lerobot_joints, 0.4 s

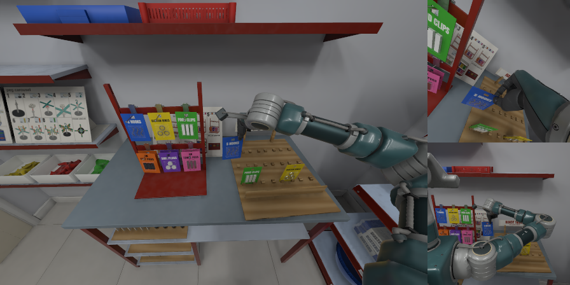R joints 97 59 -84 119 55 -80 71, 566 -189 297, 19 1 -98, 97 -17 18, 0, tips 15 41 125, 16 54 125, 7 45 64, -10 41 57, -22 42 52. Torso joints 753. Base. Camera 138 -18 626, 77 -12 -62, -16 -99 0
{"j1.pos": 97.4, "j2.pos": 59.2, "j3.pos": -84.4, "j4.pos": 118.5, "j5.pos": 55.0, "j6.pos": -79.9, "j7.pos": 71.5, "grip.pos": 0, "thumb_x.pos": 14.6, "thumb_y.pos": 41.2, "thumb_z.pos": 124.5, "index_x.pos": 16.3, "index_y.pos": 53.7, "index_z.pos": 125.4, "middle_x.pos": 6.6, "middle_y.pos": 44.6, "middle_z.pos": 64.1, "ring_x.pos": -9.7, "ring_y.pos": 41.5, "ring_z.pos": 57.5, "little_x.pos": -21.8, "little_y.pos": 41.5, "little_z.pos": 52.1, "t1.pos": 752.6, "forward.pos": 0.0, "left.pos": 0.0, "turn_left.pos": 0.0}

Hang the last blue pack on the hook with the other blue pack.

{"j1.pos": 102.5, "j2.pos": 43.8, "j3.pos": -83.5, "j4.pos": 117.9, "j5.pos": 58.8, "j6.pos": -91.2, "j7.pos": 83.0, "grip.pos": 0, "thumb_x.pos": 15.6, "thumb_y.pos": 49.0, "thumb_z.pos": 122.0, "index_x.pos": 17.1, "index_y.pos": 46.9, "index_z.pos": 122.9, "middle_x.pos": 6.6, "middle_y.pos": 44.1, "middle_z.pos": 64.2, "ring_x.pos": -9.8, "ring_y.pos": 41.6, "ring_z.pos": 57.3, "little_x.pos": -21.4, "little_y.pos": 41.1, "little_z.pos": 52.5, "t1.pos": 753.6, "forward.pos": 0.1, "left.pos": -0.1, "turn_left.pos": 0.0}
